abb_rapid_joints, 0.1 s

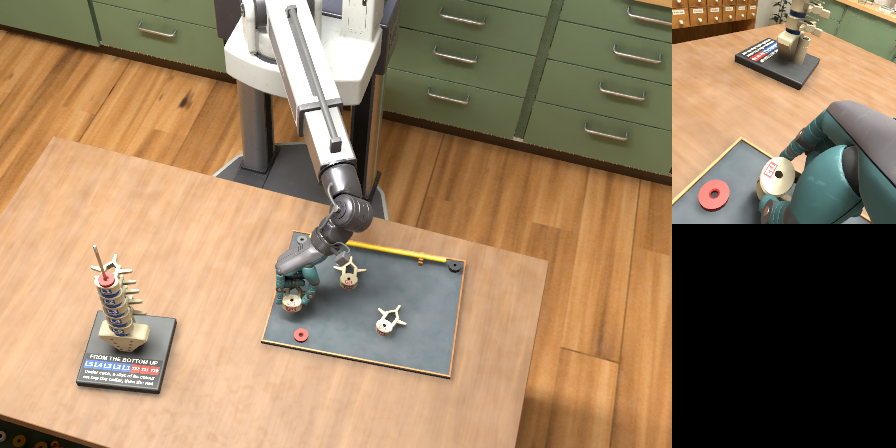R joints -33 84 117 -43 -78 122, 669 239 64, 38 11 -92, 28 -96 1, 14, tips 15 26 122, 16 78 123, 7 33 80, -9 30 73, -17 31 63. Torso joints 630. Base. Camera 1570 564 1615, -58 -15 -80, -29 96 3
MoveAbsJ [-32.6,83.5,116.8,-43.2,-77.7,121.5], vmax, fine, tool0;
g_MoveTo 14.4;
Set_thumb [15.3,26.1,121.7];
Set_index [15.6,78.2,123.3];
Set_middle [6.6,32.9,80.4];
Set_ring [-8.5,29.8,72.6];
Set_little [-16.6,30.6,63.1];
Set_torso [629.5];
Set_base [0.0,0.0,0.0];

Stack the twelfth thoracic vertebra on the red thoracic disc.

MoveAbsJ [-31.0,88.1,113.4,-42.5,-79.9,117.2], vmax, fine, tool0;
g_MoveTo 0.2;
Set_thumb [16.2,34.1,119.5];
Set_index [16.2,70.6,123.2];
Set_middle [6.6,32.0,76.4];
Set_ring [-8.5,28.8,68.6];
Set_little [-15.6,30.0,59.8];
Set_base [0.1,0.0,0.0];
